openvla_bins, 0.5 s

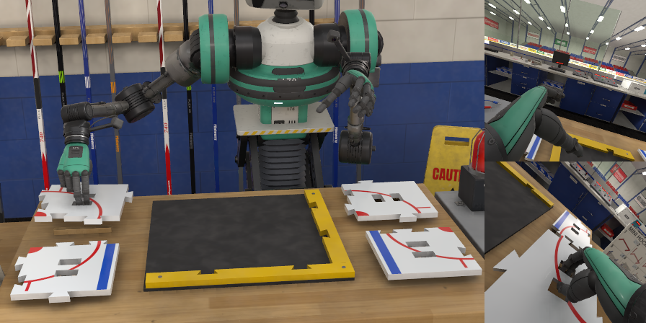R -393 93 1770, 2 95 31, 8 31 -95, 16, tips 15 32 124, 23 63 125, 6 63 125, -10 42 56, -22 42 51. L 215 -124 1608, -60 70 -38, -53 1 85, 96, tips 15 12 123, 21 -106 124, 4 -106 125, -13 -107 122, -28 -104 102. Base. Camera 785, -2 -93 -36

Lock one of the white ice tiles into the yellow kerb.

167 129 109 130 142 131 3 128 128 128 128 128 128 128 128 128 128 128 128 128 128 128 128 128 128 128 128 128 255 128 128 128 128 128 128 128 128 128 128 128 128 128 128 128 128 128 128
